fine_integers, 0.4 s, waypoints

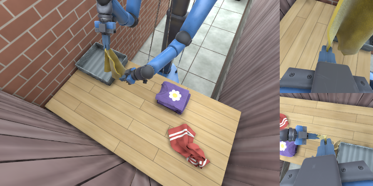R 573 -164 444, 55 21 -81, 36 -93 0, 4. L 612 -77 240, 18 -74 -65, -98 -17 -7, 3. Base. Camera 926 264 977, -35 -23 -91, -50 87 -3
57289,-16351,44391,-28344,-5199,-9305,410,61176,-7694,23962,18692,-16295,9321,283,0,0,0

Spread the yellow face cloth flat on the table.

54057,-16756,42394,-28743,-4242,-9079,0,57559,-4566,24202,19633,-17616,8743,45,9,-3,-2
